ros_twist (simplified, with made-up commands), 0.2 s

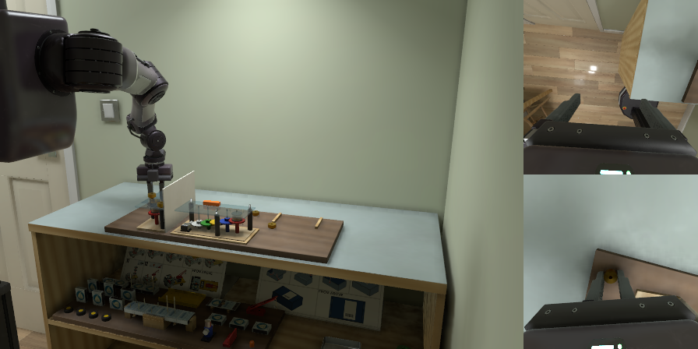R 594 -10 32, 0 0 -100, 34 -94 0, 24. L 481 421 290, 0 0 -100, 0 -100 0, 110. Base. Camera -648 -799 497, 92 31 -25, 32 -95 0

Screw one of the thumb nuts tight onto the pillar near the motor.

right_twist: {linear: {x: 0.001, y: 0.000, z: 0.068}, angular: {x: 0.00, y: 0.00, z: 0.00}}
right_gripper: {position: 0.000}
left_twist: {linear: {x: 0.000, y: 0.000, z: 0.000}, angular: {x: 0.00, y: 0.00, z: 0.00}}
left_gripper: {position: 0.110}
cmd_vel: {linear: {x: 0.000, y: 0.000}, angular: {z: 0.00}}
